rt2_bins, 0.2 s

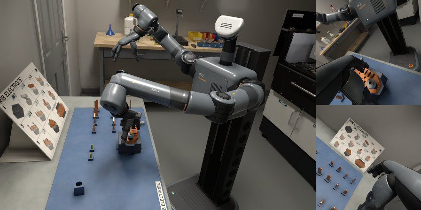R 453 -280 306, 0 0 -100, 95 -31 0, 96, tips 17 -13 122, 29 106 123, 6 107 125, -18 107 121. L 597 87 124, 0 0 -100, 76 65 0, 96, tips 17 11 122, 29 -106 123, 6 -105 124, -13 -41 66. Base. Camera 938 780 650, -49 -74 -45, -85 51 9

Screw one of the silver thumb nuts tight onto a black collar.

0 128 128 128 128 128 128 0 128 128 128 128 128 128 128 128 128 128 128 128 128 128 128 128 128 131 0 128 125 129 128 130 128 128 129 128 128 128 129 128 128 128
